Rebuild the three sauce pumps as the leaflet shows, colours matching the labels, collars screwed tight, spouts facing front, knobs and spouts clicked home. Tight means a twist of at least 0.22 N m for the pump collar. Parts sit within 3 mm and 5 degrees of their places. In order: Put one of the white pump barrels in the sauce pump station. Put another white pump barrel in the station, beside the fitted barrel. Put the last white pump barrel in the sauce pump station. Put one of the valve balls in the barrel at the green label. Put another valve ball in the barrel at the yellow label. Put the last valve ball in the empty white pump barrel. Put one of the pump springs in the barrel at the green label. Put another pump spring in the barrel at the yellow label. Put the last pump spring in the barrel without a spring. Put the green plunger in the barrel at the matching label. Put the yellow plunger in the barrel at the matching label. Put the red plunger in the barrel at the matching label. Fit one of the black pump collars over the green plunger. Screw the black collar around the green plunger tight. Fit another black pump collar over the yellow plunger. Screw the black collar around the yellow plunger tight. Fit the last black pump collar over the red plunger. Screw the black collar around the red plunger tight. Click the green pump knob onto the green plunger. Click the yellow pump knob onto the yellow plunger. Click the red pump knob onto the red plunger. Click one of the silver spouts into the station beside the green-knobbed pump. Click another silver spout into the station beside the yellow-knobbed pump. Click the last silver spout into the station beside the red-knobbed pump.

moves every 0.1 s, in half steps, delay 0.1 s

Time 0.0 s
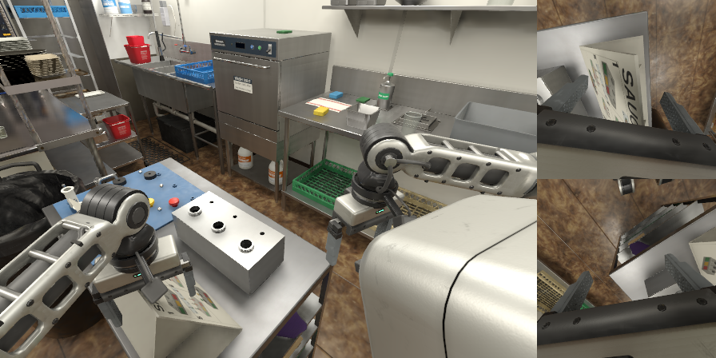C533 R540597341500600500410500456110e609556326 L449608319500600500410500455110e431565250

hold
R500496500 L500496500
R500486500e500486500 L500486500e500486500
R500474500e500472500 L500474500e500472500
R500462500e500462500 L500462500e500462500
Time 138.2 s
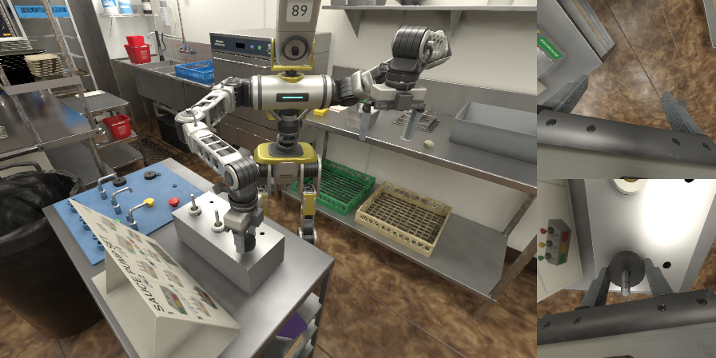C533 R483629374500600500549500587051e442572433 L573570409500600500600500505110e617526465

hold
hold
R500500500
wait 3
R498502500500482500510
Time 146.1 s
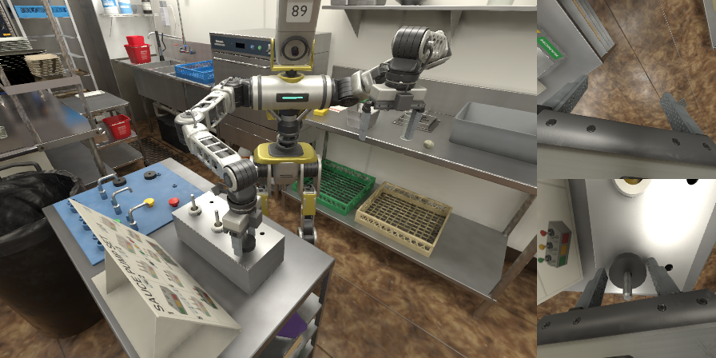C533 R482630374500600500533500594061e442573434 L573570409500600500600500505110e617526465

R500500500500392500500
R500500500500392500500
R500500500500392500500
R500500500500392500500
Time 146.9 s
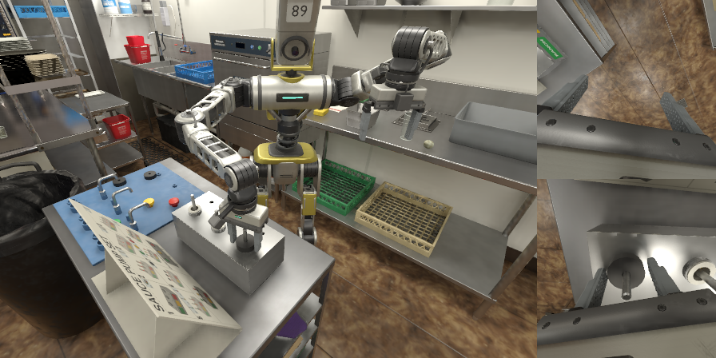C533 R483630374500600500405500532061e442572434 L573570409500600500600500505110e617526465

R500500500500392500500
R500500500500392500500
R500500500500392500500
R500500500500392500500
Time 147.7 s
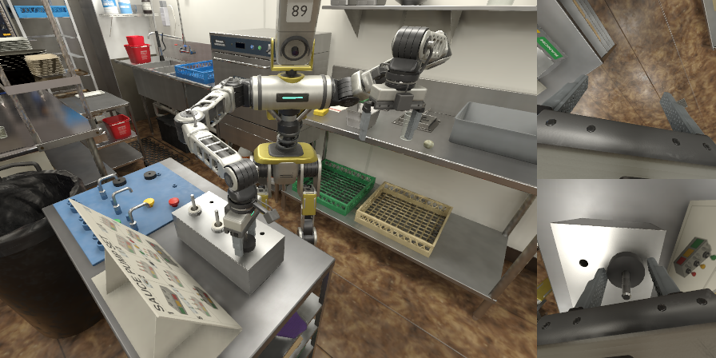C533 R483630374500600500470500404061e442572434 L573570409500600500600500505110e617526465

R500500500500392500500
R500500500500392500500
R500500500500392502500
R500500500500392502500
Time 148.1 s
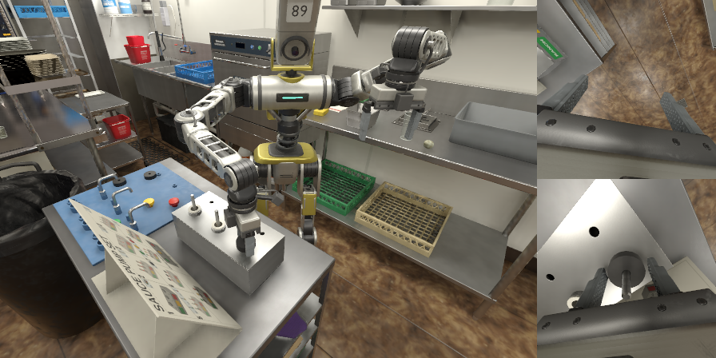C533 R483630374500600500548500412061e441572434 L573570409500600500600500505110e617526465

R500500500502392500500
R500500500502392500500
R500500500500392500500
R500500500500392500500
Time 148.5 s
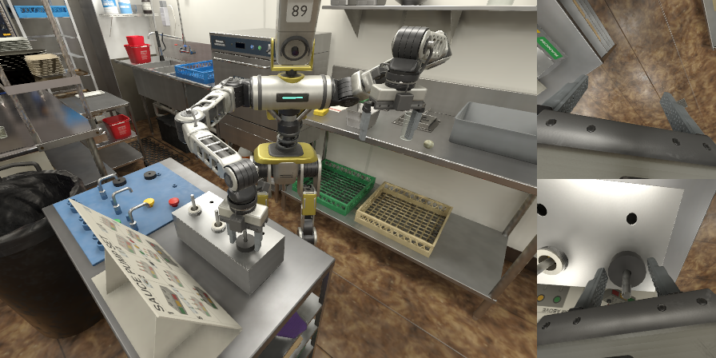C533 R482630374500600500596500473061e442572434 L573570409500600500600500505110e617526465

R500500500500398500500
R500500500500436500500
R500500500500476500500
hold
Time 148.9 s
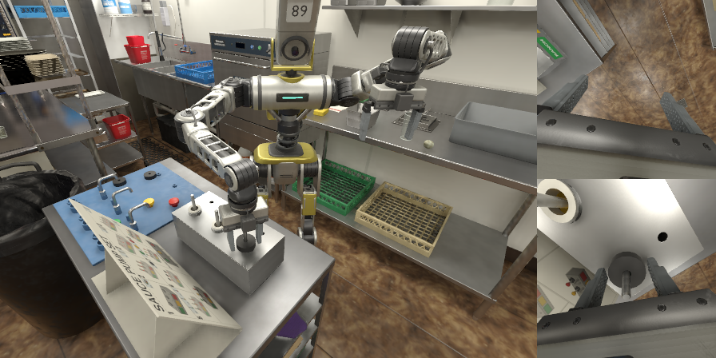C533 R483630374500600500592500539061e442572434 L573570409500600500600500505110e617526465

hold
R500500500500520500460
R500500500500544500460
R500500500500572500460
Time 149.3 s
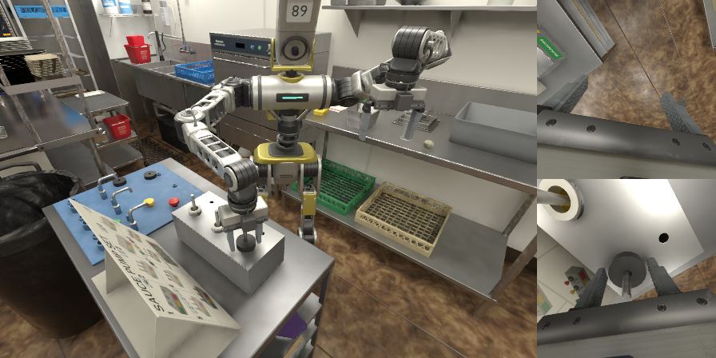C533 R483630374500600500593500535060e442572434 L573570409500600500600500505110e617526465

R498500500500596500490
R498500500500606500490
R498500500500608500490
R498500500500608500500
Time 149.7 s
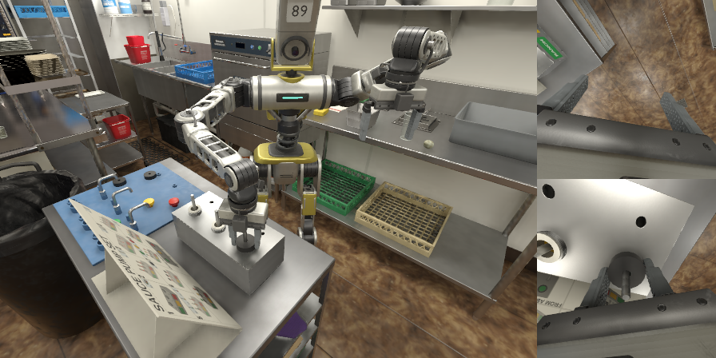C533 R483630374500600500596500473051e442572434 L573570409500600500600500505110e617526465

R498500500500608500500e502496498
R498500500500608500500
R498500500500608500500
R498500500500608500500
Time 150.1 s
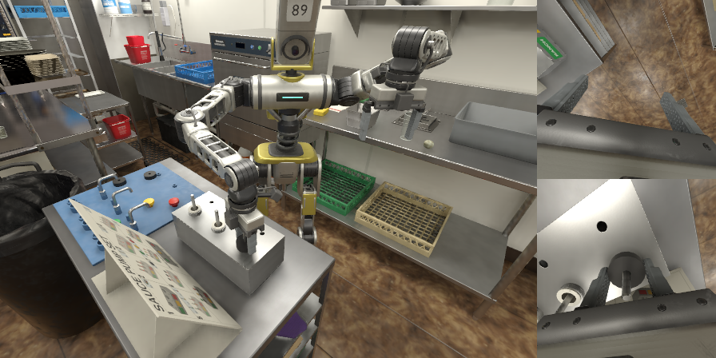C533 R483630374500600500548500412051e442572434 L573570409500600500600500505110e617526465

R498500500500610500500
R498500500500610500500
R498500500500608500500
R498500500500608500500
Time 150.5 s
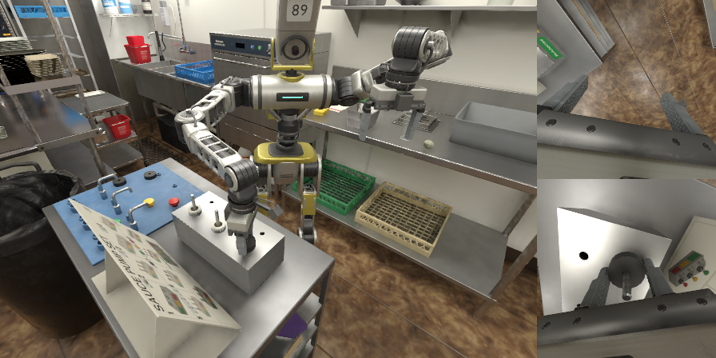C533 R483631374500600500470500405051e442572434 L573570409500600500600500505110e617526465

R498500500500608500500
R498500500500608500500
R498500500500608500500
R498500500500608500500
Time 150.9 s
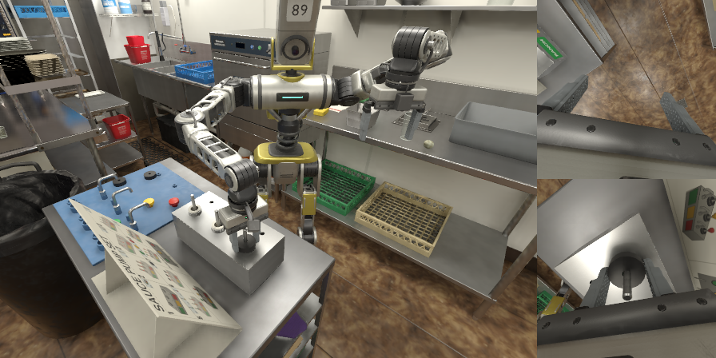C533 R483631374500600500411500454051e442573434 L573570409500600500600500505110e617526465

R498500500500608500500
R498500500500610500500e498492500
R498500500500610500500
R498500500500608500500
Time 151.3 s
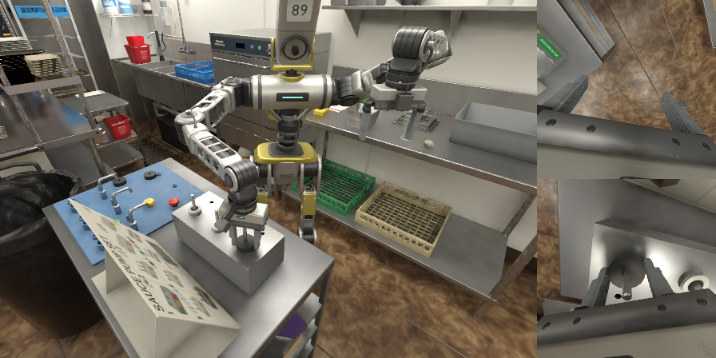C533 R483631374500600500405500532051e442572434 L573570409500600500600500505110e617526465

R498500500500608500500
R498500500500608500500
R498500500500608500500
R498500500500608500500
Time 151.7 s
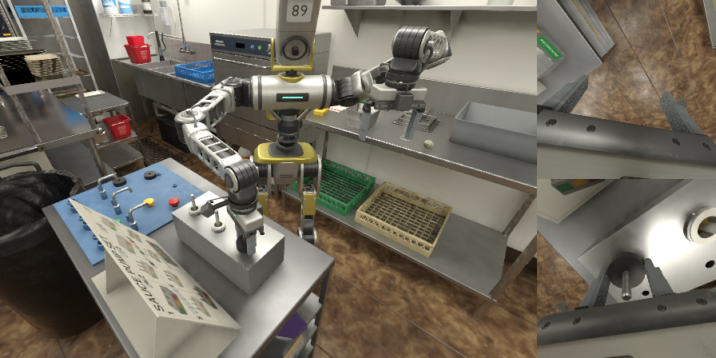C533 R483631374500600500457500590051e442572434 L573570409500600500600500505110e617526465

R498500500500608500500
R498500500500610500500
R498500500500602500500
R498500500500564500500
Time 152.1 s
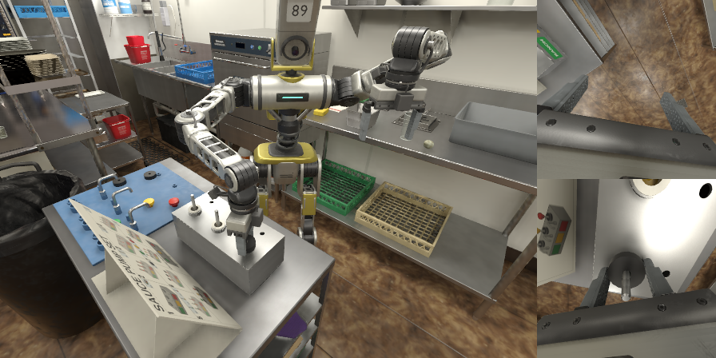C533 R483631374500600500535500594051e442573434 L573570409500600500600500505110e617526465

R498500500500524500500
hold
hold
R498500500500480500510
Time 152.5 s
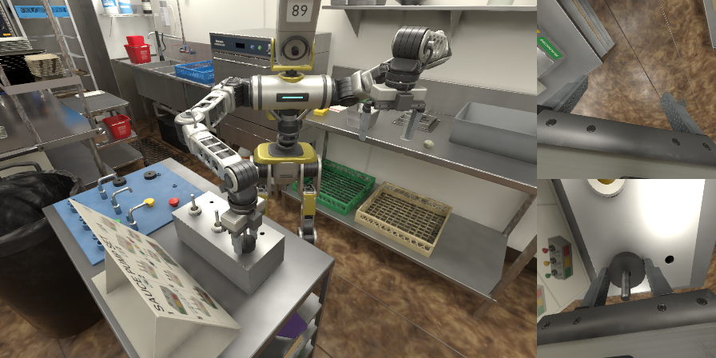C533 R483631374500600500560500580051e442573434 L573570409500600500600500505110e617526465

R498500500500456500500
R500500500500428500500
R502500500500404500500
R502500500500394500500
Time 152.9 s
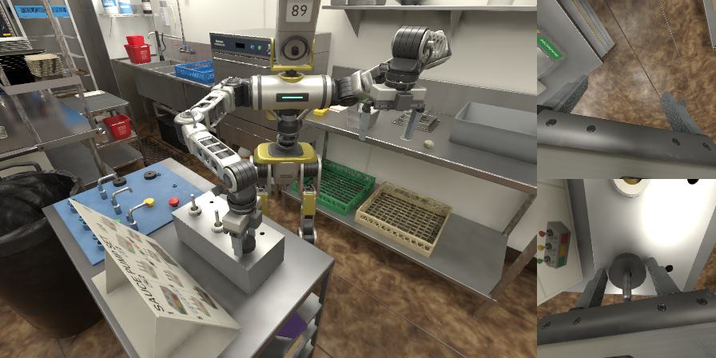C533 R482631374500600500534500594061e441573434 L573570409500600500600500505110e617526465

R500500500500392500500
R500500500500392500500
R500500500498392500500
R500500500498392500500
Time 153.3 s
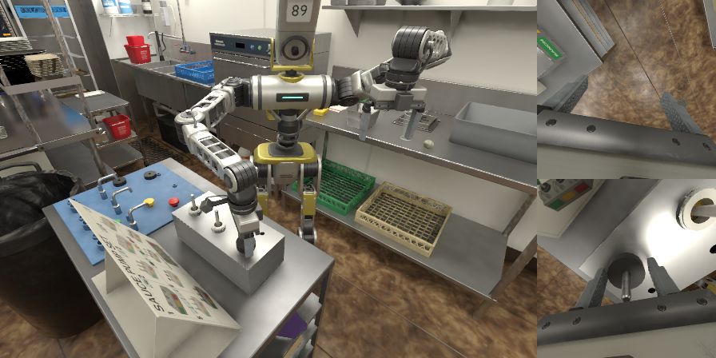C533 R482631374500600500457500590061e442573434 L573570409500600500600500505110e617526465

R500500500500392500500
R500500500500392500500
R500500500500392500500
R500498500500392500500
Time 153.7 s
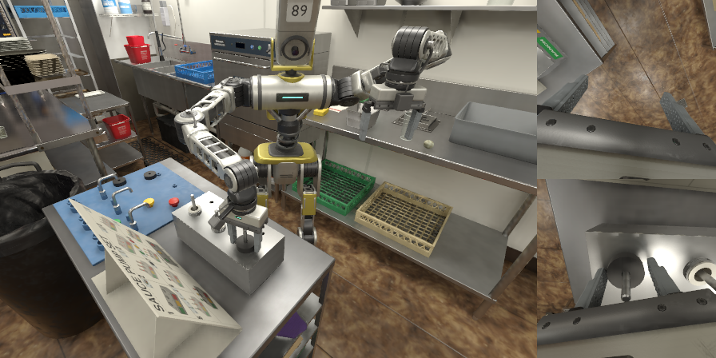C533 R483631374500600500405500532061e441572434 L573570409500600500600500505110e617526465

R502498500500392500500
R500500500500392500500
R500502500500392500500
R500500498500392500500
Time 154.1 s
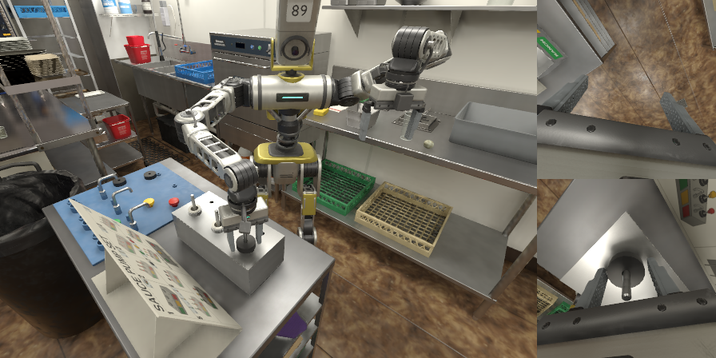C533 R483631374500600500411500455061e442572434 L573570409500600500600500505110e617526465

R500500500500392500500
R500500500500392500500
R500500500500392500500
R500500500500392500500
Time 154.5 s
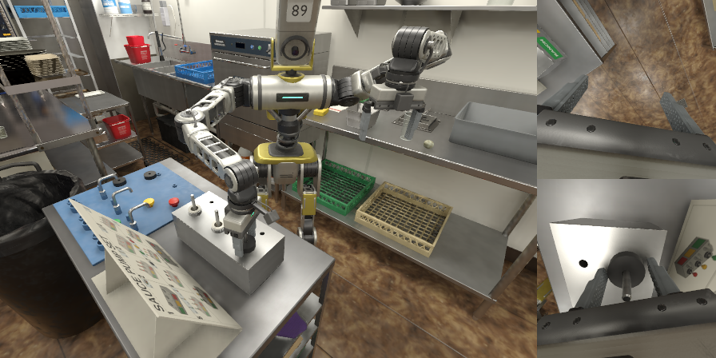C533 R483631374500600500470500405061e442572434 L573570409500600500600500505110e617526465

R500500500500392500500
R500500500500392500500
R500500500500398500500
R500500500500436500500
